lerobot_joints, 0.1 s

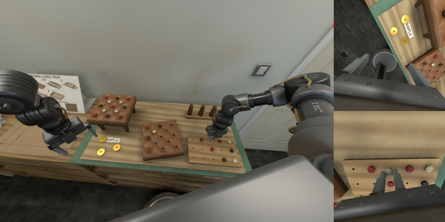R joints 83 57 -123 111 -55 -17 -31, 394 -397 74, 0 0 -100, -15 -99 0, 22. L joints 112 40 -117 125 -70 7 21, 441 270 284, 0 0 -100, 48 -88 0, 110. Torso joints 902. Base. Head -16 49. Camera 126 -22 746, 63 -18 -75, -27 -96 0
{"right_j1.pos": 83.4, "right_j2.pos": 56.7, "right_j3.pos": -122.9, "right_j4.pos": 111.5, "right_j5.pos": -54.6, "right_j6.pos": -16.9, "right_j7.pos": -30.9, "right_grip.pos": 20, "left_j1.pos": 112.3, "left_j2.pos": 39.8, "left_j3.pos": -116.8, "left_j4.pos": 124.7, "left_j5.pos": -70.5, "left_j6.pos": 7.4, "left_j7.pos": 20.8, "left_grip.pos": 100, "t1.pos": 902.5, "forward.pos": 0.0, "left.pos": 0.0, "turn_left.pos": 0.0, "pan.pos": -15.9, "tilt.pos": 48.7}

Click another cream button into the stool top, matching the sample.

{"right_j1.pos": 85.5, "right_j2.pos": 51.9, "right_j3.pos": -120.8, "right_j4.pos": 115.0, "right_j5.pos": -59.5, "right_j6.pos": -16.4, "right_j7.pos": -21.9, "right_grip.pos": 0, "left_j1.pos": 112.2, "left_j2.pos": 39.9, "left_j3.pos": -116.9, "left_j4.pos": 124.3, "left_j5.pos": -70.4, "left_j6.pos": 7.4, "left_j7.pos": 20.3, "left_grip.pos": 100, "t1.pos": 902.4, "forward.pos": 0.1, "left.pos": 0.0, "turn_left.pos": 0.0, "pan.pos": -15.8, "tilt.pos": 48.7}
